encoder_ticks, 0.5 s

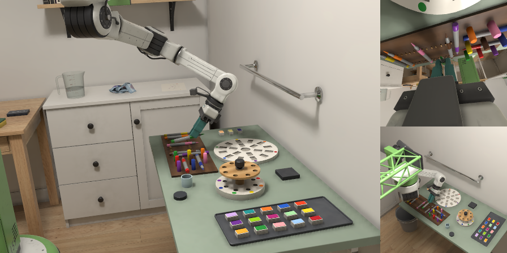R joints -60 75 117 81 -90 -94 -19, 655 148 842, -57 7 -82, -12 -99 -1, 11. Torso joints 487. Base. Camera 403 -1222 1334, 16 93 -32, 98 -19 -5
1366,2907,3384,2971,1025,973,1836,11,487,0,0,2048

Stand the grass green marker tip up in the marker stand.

1361,2959,3292,3313,1153,1102,1666,0,487,0,0,2048
